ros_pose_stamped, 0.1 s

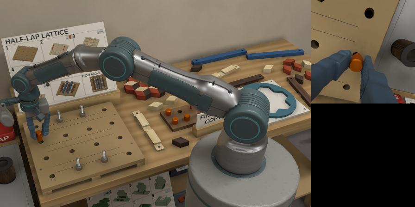R 522 563 82, 0 3 -100, -1 100 3, 24. Base. Camera -657 631 1077, 72 -34 -60, -41 -91 2
pose: {position: {x: 0.5217, y: 0.5630, z: 0.0818}, orientation: {x: -0.007, y: 1.000, z: 0.014, w: 0.001}}
gripper: {position: 0.0236}
base: {forward: 0.0000, left: 0.0000, turn_left: 0.000}

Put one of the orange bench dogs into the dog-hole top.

pose: {position: {x: 0.5225, y: 0.5630, z: 0.0803}, orientation: {x: -0.007, y: 1.000, z: 0.011, w: 0.000}}
gripper: {position: 0.0184}
base: {forward: 0.0000, left: 0.0001, turn_left: 0.000}
